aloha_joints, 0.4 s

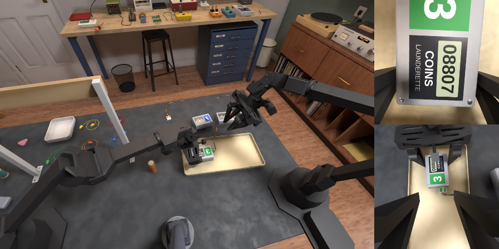R joints 32 -17 117 27 67 115, 278 -231 198, -3 48 -88, 100 0 -4, 36. L joints 69 55 40 4 73 158, 272 -112 20, 0 -21 -98, -100 0 -1, 66. Camera -84 -14 664, 64 -11 -76, -18 -98 0
[1.197, 0.967, 0.705, 0.077, 1.269, 2.749, 1.00, 0.563, -0.293, 2.050, 0.477, 1.171, 2.006, 0.54]

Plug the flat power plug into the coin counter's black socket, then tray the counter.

[1.196, 0.898, 0.695, 0.077, 1.332, 2.743, 1.00, 0.563, -0.294, 2.051, 0.477, 1.171, 2.006, 0.54]
